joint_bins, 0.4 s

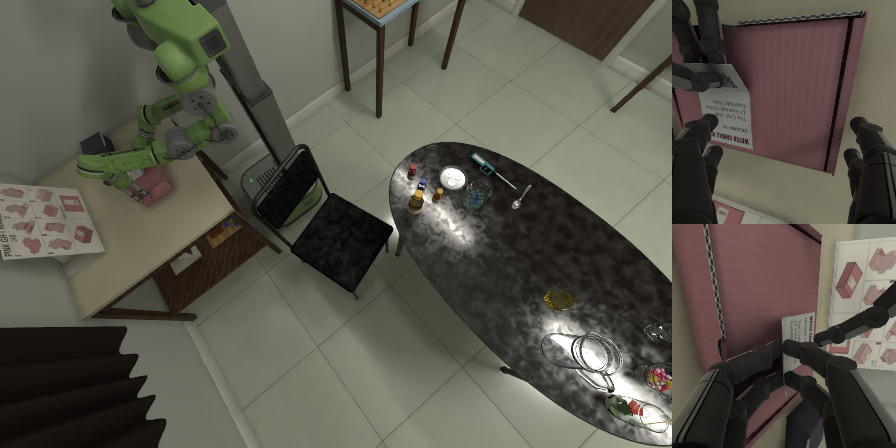R joints -27 -47 57 105 2 -82 49, 481 -90 97, 77 1 -64, 64 1 77, 0, tips 19 -6 145, 18 5 146, -18 6 146, -18 -5 146. L joints -15 0 79 29 62 -127 -26, 546 1 96, 3 -31 -95, 1 95 -31, 126, tips 19 74 147, 18 -74 146, -18 -74 147, -18 74 147. Torso joints 632. Base. Camera 97 1104 1092, -12 -34 -93, -78 61 -13

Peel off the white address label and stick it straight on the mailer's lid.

127 127 128 129 127 128 129 0 128 138 121 128 115 116 128 115 117 128 140 116 126 122 124 134 122 136 124 255 128 128 128 128 128 128 128 128 128 128 128 128 128 128 128 128
